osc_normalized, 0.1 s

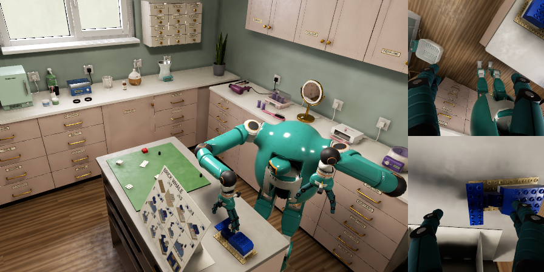R 527 -163 97, 2 2 -100, 38 93 3, 126, tips 0 -71 146, 12 72 147, -12 72 147. L 399 183 266, 0 0 -100, 0 -100 0, 126, tips 0 75 145, 12 -74 147, -12 -74 147. Base. Camera 1460 160 1105, -78 -38 -50, -46 89 5

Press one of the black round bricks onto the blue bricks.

[-0.004, -0.004, 0.003, 0.000, 0.000, 0.000, -1.00, 0.000, 0.034, 0.002, 0.000, -0.030, 0.000, 0.000, -0.030, 0.000, 0.000, 0.000, 0.000, 0.000, 0.000, 0.000, -1.00, 0.000, 0.000, 0.000, 0.000, 0.000, 0.000, 0.000, 0.000, 0.000, 0.000, 0.000, 0.000]
